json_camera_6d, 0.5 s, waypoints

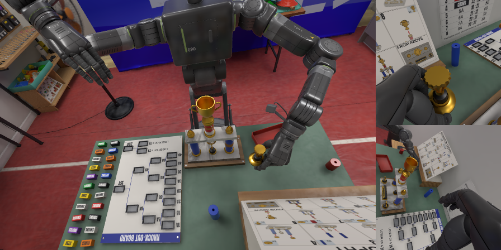R -264 -160 515, 18 57 80, 75 44 -49, 96, tips 15 -12 123, 21 106 124, 4 106 125, -13 107 122, -28 104 102. L 256 126 650, -32 44 84, 26 -81 53, 34, tips 15 -13 124, 15 -79 125, 6 -45 62, -10 -42 56, -22 -42 51. Base. Camera 1641, -18 -58 -80
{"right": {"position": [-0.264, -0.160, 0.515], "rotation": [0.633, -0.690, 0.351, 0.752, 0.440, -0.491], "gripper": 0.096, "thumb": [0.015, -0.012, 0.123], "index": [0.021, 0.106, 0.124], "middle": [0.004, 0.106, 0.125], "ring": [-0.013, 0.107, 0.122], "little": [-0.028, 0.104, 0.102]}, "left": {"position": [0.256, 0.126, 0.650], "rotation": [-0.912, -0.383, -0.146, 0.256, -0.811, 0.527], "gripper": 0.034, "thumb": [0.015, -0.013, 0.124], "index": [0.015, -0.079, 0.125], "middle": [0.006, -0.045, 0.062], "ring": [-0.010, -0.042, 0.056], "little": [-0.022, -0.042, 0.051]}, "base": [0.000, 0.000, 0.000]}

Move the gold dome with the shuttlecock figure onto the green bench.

{"right": {"position": [-0.265, -0.160, 0.515], "rotation": [0.633, -0.691, 0.350, 0.752, 0.439, -0.491], "gripper": 0.096, "thumb": [0.015, -0.012, 0.123], "index": [0.021, 0.106, 0.124], "middle": [0.004, 0.106, 0.125], "ring": [-0.013, 0.107, 0.122], "little": [-0.028, 0.104, 0.102]}, "left": {"position": [0.315, 0.184, 0.722], "rotation": [-0.913, -0.381, -0.145, 0.255, -0.811, 0.527], "gripper": 0.019, "thumb": [0.017, -0.037, 0.120], "index": [0.017, -0.056, 0.120], "middle": [0.006, -0.045, 0.062], "ring": [-0.011, -0.042, 0.056], "little": [-0.022, -0.042, 0.050]}, "base": [0.000, 0.000, 0.000]}
